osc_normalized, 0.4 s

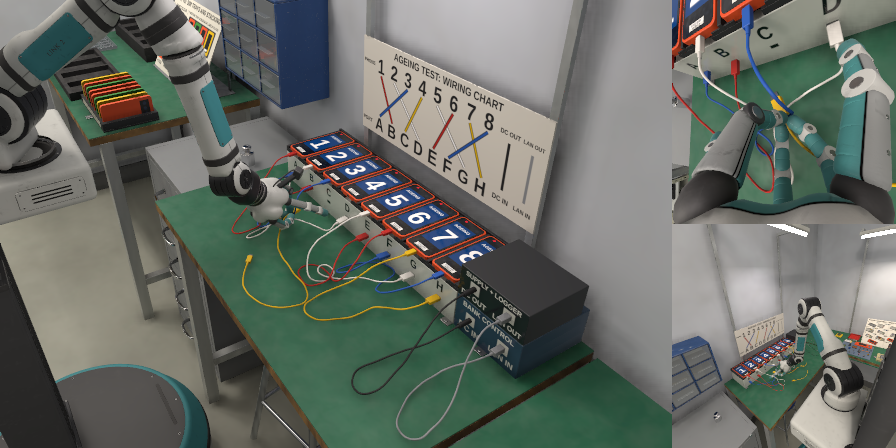R 569 -134 60, 64 29 -71, -65 -29 -71, 2, tips 0 -6 142, 89 -29 145, 8 7 145, -8 7 145, -89 -29 146. Base. Camera 35 -1236 861, 43 71 -57, 85 -52 -1

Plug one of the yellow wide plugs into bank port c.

[0.070, 0.076, -0.008, 0.006, -0.038, -0.436, 1.00, 0.000, 0.000, 0.000, 0.000, 0.000, 0.000, 0.000, 0.000, 0.000, 0.000, 0.000, 0.000, 0.000, 0.000, 0.000, 0.000, 0.000, 0.000]
